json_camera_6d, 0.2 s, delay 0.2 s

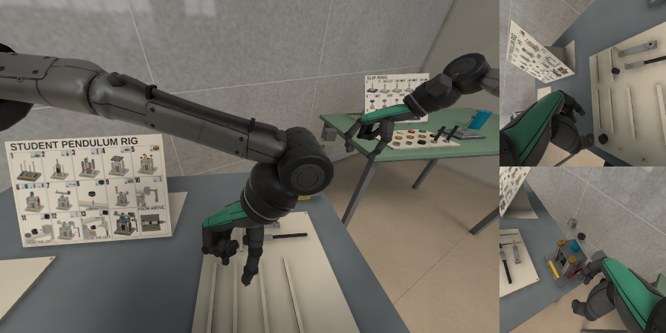R 309 -43 463, -12 88 47, -61 -44 66, 38, tips 15 20 124, 24 73 126, 6 73 125, -9 40 66, -22 39 59. L -25 170 284, -9 99 11, 70 14 -70, 25, tips 15 -19 125, 15 -74 125, 6 -44 74, -10 -40 66, -21 -39 60. Base. Head 6 21. Camera 1210, -3 -82 -57
{"right": {"position": [0.309, -0.043, 0.463], "rotation": [-0.785, 0.201, -0.586, -0.607, -0.439, 0.663], "gripper": 0.038, "thumb": [0.015, 0.020, 0.124], "index": [0.024, 0.073, 0.126], "middle": [0.006, 0.073, 0.125], "ring": [-0.009, 0.040, 0.066], "little": [-0.022, 0.039, 0.059]}, "left": {"position": [-0.025, 0.170, 0.284], "rotation": [0.711, -0.014, 0.703, 0.698, 0.136, -0.703], "gripper": 0.025, "thumb": [0.015, -0.019, 0.125], "index": [0.015, -0.074, 0.125], "middle": [0.006, -0.044, 0.074], "ring": [-0.010, -0.040, 0.066], "little": [-0.021, -0.039, 0.060]}, "base": [0.000, 0.000, 0.000], "head": [0.107, 0.362]}

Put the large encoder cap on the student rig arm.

{"right": {"position": [0.309, -0.043, 0.463], "rotation": [-0.785, 0.200, -0.587, -0.607, -0.438, 0.663], "gripper": 0.038, "thumb": [0.016, 0.020, 0.124], "index": [0.023, 0.074, 0.126], "middle": [0.006, 0.073, 0.125], "ring": [-0.009, 0.041, 0.066], "little": [-0.021, 0.039, 0.059]}, "left": {"position": [-0.039, 0.200, 0.275], "rotation": [0.487, 0.061, 0.871, 0.871, 0.042, -0.490], "gripper": 0.024, "thumb": [0.015, -0.019, 0.125], "index": [0.015, -0.074, 0.125], "middle": [0.006, -0.044, 0.075], "ring": [-0.010, -0.040, 0.066], "little": [-0.021, -0.039, 0.060]}, "base": [0.000, 0.000, 0.000], "head": [0.107, 0.362]}
